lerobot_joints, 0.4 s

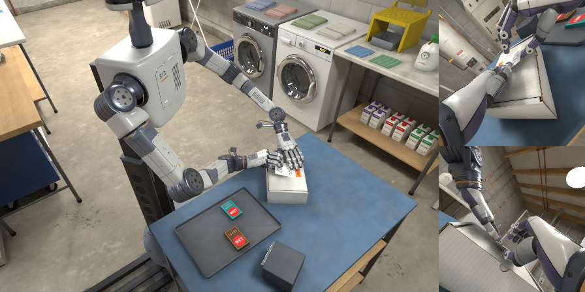R joints 39 8 -104 74 -64 -68 115, 519 111 914, 80 24 -55, 49 29 82, 26, tips 16 24 124, 21 65 125, 4 65 125, -12 65 122, -28 66 109. L joints 24 43 -49 77 95 -31 -58, 535 206 842, 12 -21 -97, -61 76 -23, 30, tips 55 -104 74, 27 -143 98, 6 -155 100, -17 -145 97, -40 -123 85. Torso joints 862. Base. Camera 651 -788 1860, -30 67 -68, 93 36 -5
{"right_j1.pos": 39.3, "right_j2.pos": 8.3, "right_j3.pos": -103.7, "right_j4.pos": 74.2, "right_j5.pos": -64.2, "right_j6.pos": -67.9, "right_j7.pos": 114.7, "right_grip.pos": 27, "right_thumb_x.pos": 15.6, "right_thumb_y.pos": 24.3, "right_thumb_z.pos": 124.0, "right_index_x.pos": 20.7, "right_index_y.pos": 65.2, "right_index_z.pos": 124.9, "right_middle_x.pos": 3.7, "right_middle_y.pos": 65.4, "right_middle_z.pos": 124.9, "right_ring_x.pos": -12.3, "right_ring_y.pos": 64.8, "right_ring_z.pos": 121.6, "right_little_x.pos": -27.7, "right_little_y.pos": 65.9, "right_little_z.pos": 109.4, "left_j1.pos": 23.7, "left_j2.pos": 42.7, "left_j3.pos": -48.9, "left_j4.pos": 77.4, "left_j5.pos": 95.2, "left_j6.pos": -31.2, "left_j7.pos": -58.0, "left_grip.pos": 31, "left_thumb_x.pos": 55.4, "left_thumb_y.pos": -103.5, "left_thumb_z.pos": 74.2, "left_index_x.pos": 26.8, "left_index_y.pos": -142.5, "left_index_z.pos": 98.1, "left_middle_x.pos": 6.5, "left_middle_y.pos": -154.7, "left_middle_z.pos": 100.4, "left_ring_x.pos": -16.9, "left_ring_y.pos": -145.1, "left_ring_z.pos": 97.1, "left_little_x.pos": -39.7, "left_little_y.pos": -123.1, "left_little_z.pos": 84.8, "t1.pos": 861.5, "forward.pos": 0.0, "left.pos": 0.0, "turn_left.pos": 0.0}

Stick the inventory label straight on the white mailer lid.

{"right_j1.pos": 38.0, "right_j2.pos": 10.8, "right_j3.pos": -105.3, "right_j4.pos": 79.7, "right_j5.pos": -64.6, "right_j6.pos": -71.3, "right_j7.pos": 112.3, "right_grip.pos": 26, "right_thumb_x.pos": 14.4, "right_thumb_y.pos": 25.7, "right_thumb_z.pos": 123.5, "right_index_x.pos": 20.7, "right_index_y.pos": 65.3, "right_index_z.pos": 124.9, "right_middle_x.pos": 3.7, "right_middle_y.pos": 65.4, "right_middle_z.pos": 125.7, "right_ring_x.pos": -12.3, "right_ring_y.pos": 65.9, "right_ring_z.pos": 121.7, "right_little_x.pos": -28.0, "right_little_y.pos": 68.0, "right_little_z.pos": 109.4, "left_j1.pos": 25.5, "left_j2.pos": 42.3, "left_j3.pos": -51.1, "left_j4.pos": 75.6, "left_j5.pos": 92.3, "left_j6.pos": -32.4, "left_j7.pos": -54.0, "left_grip.pos": 15, "left_thumb_x.pos": 55.2, "left_thumb_y.pos": -104.5, "left_thumb_z.pos": 74.2, "left_index_x.pos": 25.8, "left_index_y.pos": -138.6, "left_index_z.pos": 102.4, "left_middle_x.pos": 1.4, "left_middle_y.pos": -145.3, "left_middle_z.pos": 110.6, "left_ring_x.pos": -19.7, "left_ring_y.pos": -140.0, "left_ring_z.pos": 102.3, "left_little_x.pos": -39.8, "left_little_y.pos": -122.8, "left_little_z.pos": 85.3, "t1.pos": 860.8, "forward.pos": 0.0, "left.pos": 0.0, "turn_left.pos": 0.0}
